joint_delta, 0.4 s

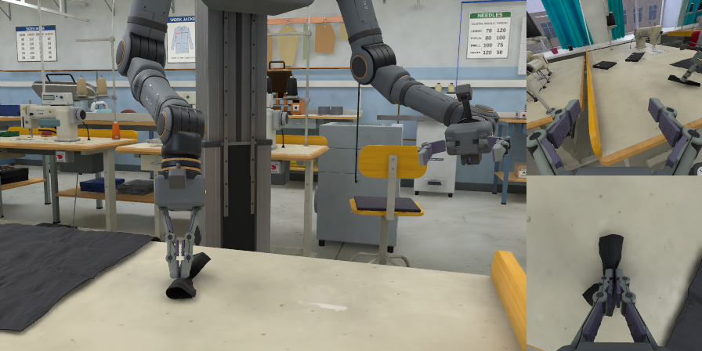R joints -14 11 85 3 -55 26, 390 -315 25, 28 -13 -95, -40 -92 0, 3. L joints 7 12 63 99 -62 66, 542 120 195, 51 -84 -21, -86 -49 -13, 106. Torso joints 903. Camera 1105 -550 287, -87 47 -15, 47 88 1

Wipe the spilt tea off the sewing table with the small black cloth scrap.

R500500500500500500499
